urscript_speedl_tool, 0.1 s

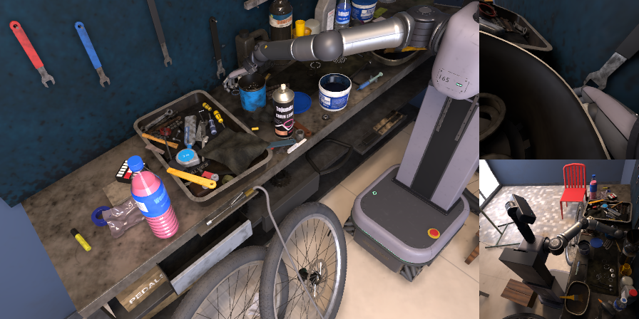R -107 884 1130, -16 93 -34, -91 -1 41, 26, tips 14 12 91, 13 66 91, 5 37 63, -9 34 55. Camera 1683, -7 74 66, 100 10 0

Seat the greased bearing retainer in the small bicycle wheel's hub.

speedl(in_tool([-0.001, 0.000, -0.004, -0.02, -0.13, -0.01]), a=5)
rq_move(170)
set_thumb([0.000, 0.000, 0.000])
set_index([0.000, 0.000, 0.000])
set_middle([0.000, 0.000, 0.000])
set_ring([0.000, 0.000, 0.000])
